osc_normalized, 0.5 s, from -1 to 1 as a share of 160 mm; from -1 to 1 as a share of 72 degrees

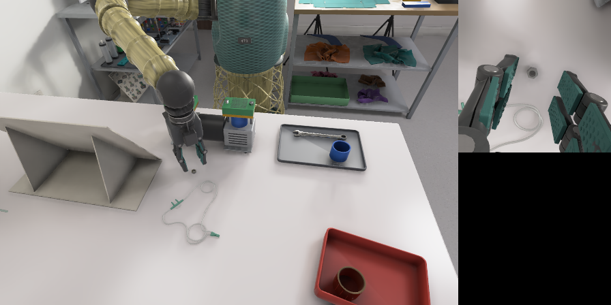R 901 -92 59, 0 0 -100, -56 83 0, 45. Base. Camera 1402 114 603, -69 -13 -71, -13 99 -5

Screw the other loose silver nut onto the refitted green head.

[0.018, -0.016, -0.035, -0.004, 0.000, 0.035, 0.19, 0.000, 0.000, 0.000]
